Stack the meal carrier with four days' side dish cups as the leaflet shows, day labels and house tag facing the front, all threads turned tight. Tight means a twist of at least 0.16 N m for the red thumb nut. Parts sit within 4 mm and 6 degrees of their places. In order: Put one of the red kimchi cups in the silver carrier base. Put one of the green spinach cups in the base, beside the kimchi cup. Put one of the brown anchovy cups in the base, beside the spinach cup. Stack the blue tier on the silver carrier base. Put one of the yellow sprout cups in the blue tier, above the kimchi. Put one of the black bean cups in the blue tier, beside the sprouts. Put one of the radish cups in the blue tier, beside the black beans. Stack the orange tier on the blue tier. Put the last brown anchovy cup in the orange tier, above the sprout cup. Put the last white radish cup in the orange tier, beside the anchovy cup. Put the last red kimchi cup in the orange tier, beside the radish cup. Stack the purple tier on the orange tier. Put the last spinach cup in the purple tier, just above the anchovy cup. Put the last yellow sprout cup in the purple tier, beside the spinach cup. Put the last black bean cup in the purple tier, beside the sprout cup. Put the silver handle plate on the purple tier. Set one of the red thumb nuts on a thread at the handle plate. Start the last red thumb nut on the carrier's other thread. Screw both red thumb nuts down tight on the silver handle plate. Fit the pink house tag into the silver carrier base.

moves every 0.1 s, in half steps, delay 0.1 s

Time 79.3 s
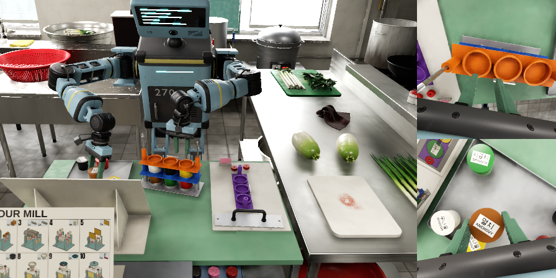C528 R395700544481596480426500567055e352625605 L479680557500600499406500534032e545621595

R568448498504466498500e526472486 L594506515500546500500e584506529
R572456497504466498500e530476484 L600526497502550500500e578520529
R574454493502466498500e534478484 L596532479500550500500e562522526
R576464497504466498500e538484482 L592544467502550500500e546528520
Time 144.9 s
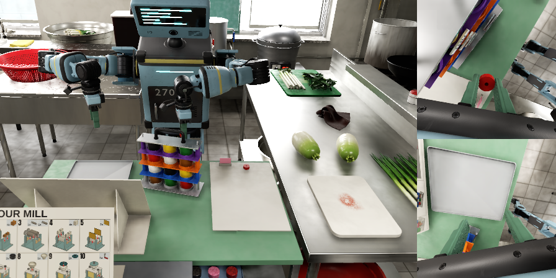C528 R391659573500600500459500591066e335614625 L478674580500600500478500598026e553611600

L412440491500482500500
L416436487500482500500e414468499
L418438479498480500500e414468505
L420450461498478502500e410478507
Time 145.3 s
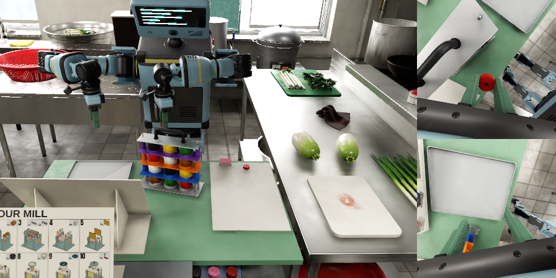C528 R391660573500600500459500591066e335614624 L456660577500600500463500593026e534605597

L424468445498474502500
L436490434498474500500
L450508432498476500500
L468512446498484500500
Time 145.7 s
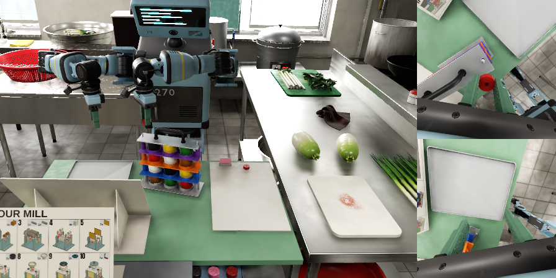C528 R391660573500600500459500591066e335614625 L441655566500600500446500584026e513604599

L482510466498490500500
L494506484
hold
hold
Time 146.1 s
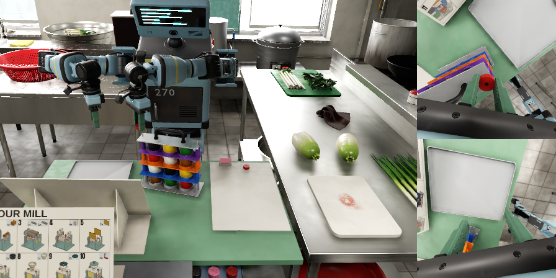C528 R391660573500600500459500591066e335614625 L437657560500600500441500581026e503608600

hold
L502504502
L506506506
L510512510
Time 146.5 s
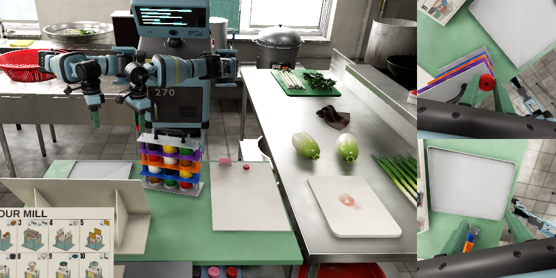C528 R391660573500600500459500591066e335614625 L437657560500600499441500581026e504608600

L512516512502500500500
L508516508
L502512502
hold
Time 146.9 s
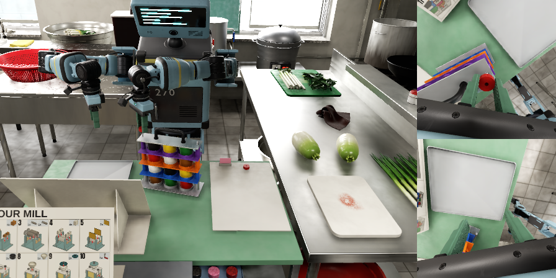C528 R391660573500600500459500591066e335614625 L439660562500600500441500581026e508609599

hold
L500500502
hold
hold
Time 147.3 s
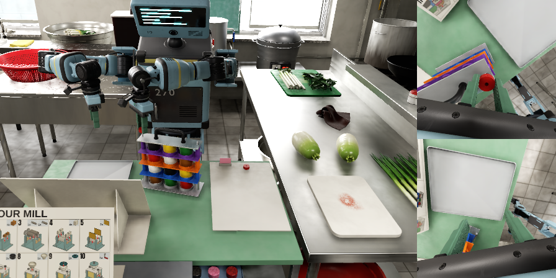C528 R391660573500600500459500591066e335614625 L439661562500600500441500581026e508609598

hold
L500504500500500498500
L500510500
L500512500
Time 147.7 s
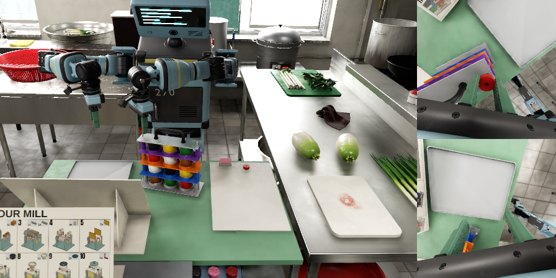C528 R391660573500600500459500591066e335614625 L439661562500600500441500581026e508609598

L500512500
L500512500
L500512500
L500510500
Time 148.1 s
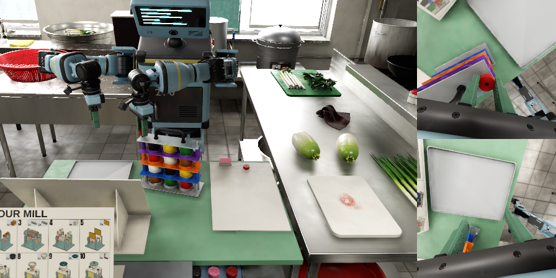C528 R391660573500600500459500591066e335614625 L439664562500600500441500581026e508611598

hold
hold
L500500500
hold
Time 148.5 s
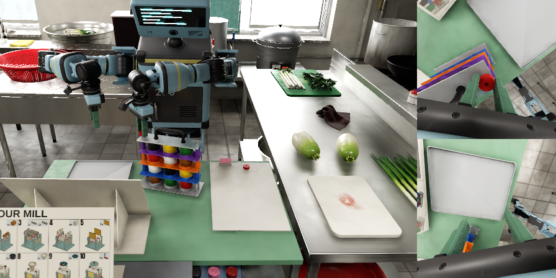C528 R391660573500600500459500591066e335614625 L439664562500600500441500581026e508611598

hold
hold
L500500498500500500512
hold
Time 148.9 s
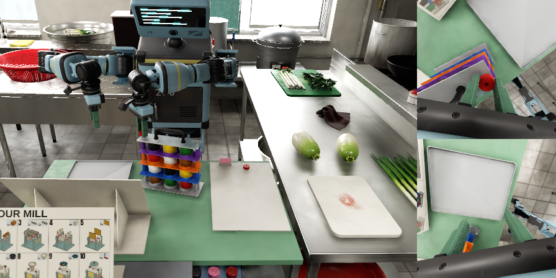C528 R391660573500600500459500591066e335614625 L439664562500600500441500581026e508611598

L500500500
hold
hold
L500494500
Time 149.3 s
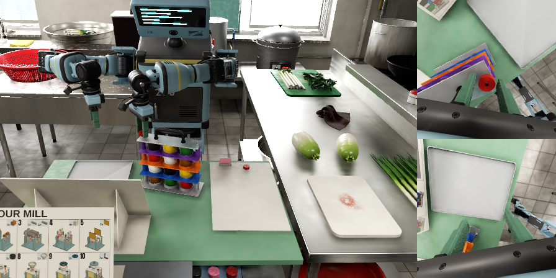C528 R391660573500600500459500591066e335614625 L439664562500600500441500581038e508611598

L500482500
L500470502500496500500
L502462508500492500500
L506468520502482500500
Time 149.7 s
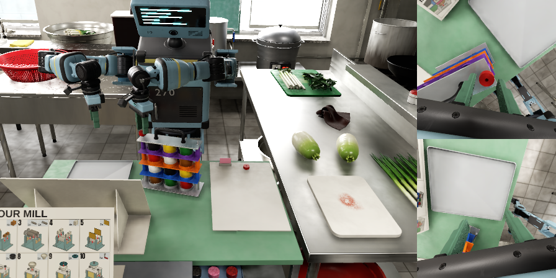C528 R391660573500600500459500591066e335614625 L439660562500600500439500579038e508609598

L510484536502468500500
L522504546500454500500e546474500
L538518548500444500500
L556526540502444500500
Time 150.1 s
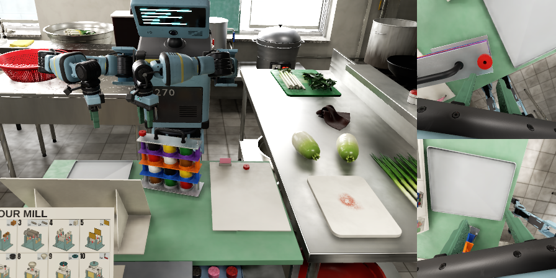C528 R391660573500600500459500591066e335614625 L443657570500600500420500560038e513605599

L570534527502448500504
L582538517502450500500
L592542511502450500500e586496505
L598542509502450500500e588496511
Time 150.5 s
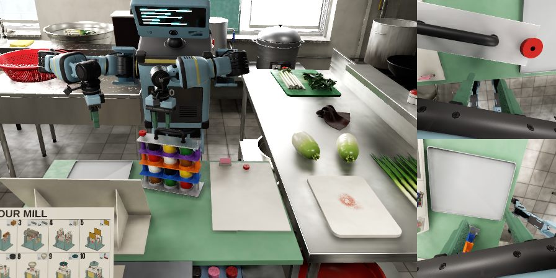C528 R391660573500600500459500591066e335614625 L459665575500600500403500525042e531603598

L600542509500450498500e590502515
L598546511500448498500
L596544513502446500500
L596544515502446500500
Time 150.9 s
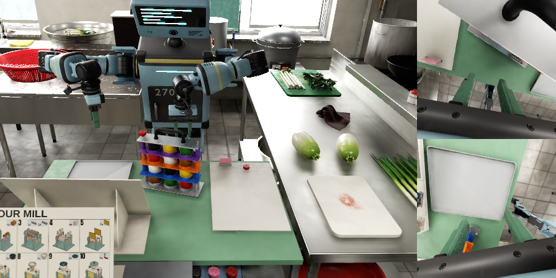C528 R391660573500600500459500591066e335614625 L480675577500600500401500486042e550604601

L596546517500446500500e582510533
L596548517500444498500e576512535
L594546517502446498500e572516537
L594548517502446500500e570520541
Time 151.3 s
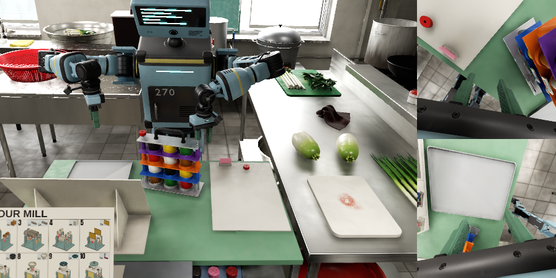C528 R391660573500600500459500591066e335614625 L499683580500600500412500452042e568607608

L596546515500448500500
L596546513500448500500
L596546515502448500500
L596546515502448498500e564546558
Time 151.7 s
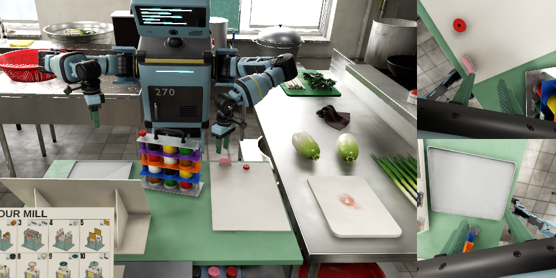C528 R391660573500600500459500591066e335614625 L522695584499600500443500418042e584612618

L594544515500448498500e562552564
L588546513500452498500e556554564
L576546511500458498500
L554538510500470498500
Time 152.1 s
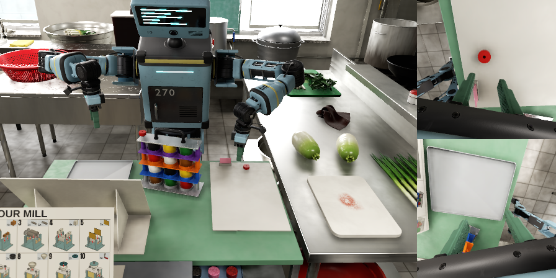C528 R391660573500600500459500591066e335614625 L542705586499600500477500403042e597623632

L532530506500482500500
L514520502500492500500
hold
hold
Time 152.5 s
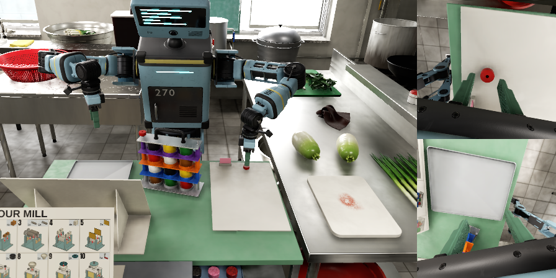C528 R391660573500600500459500591066e335615625 L548710587499600500489500401042e601627637

R502500500500498500500 L500502500
R508500498500490500500 L500508500
R518498496500480500500 L500514500
R532496492500464500500 L500524500
